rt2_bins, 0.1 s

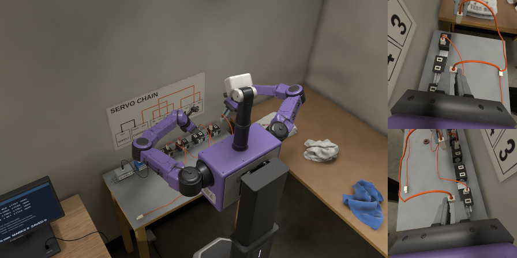R 512 -309 168, 5 62 -78, 100 -4 3, 16. L 515 -111 173, 3 -62 -78, -100 4 -7, 16. Base. Camera -698 775 1550, 60 -43 -67, -58 -81 0

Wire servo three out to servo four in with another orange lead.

0 129 128 126 130 129 128 255 130 125 125 127 129 128 255 128 128 128
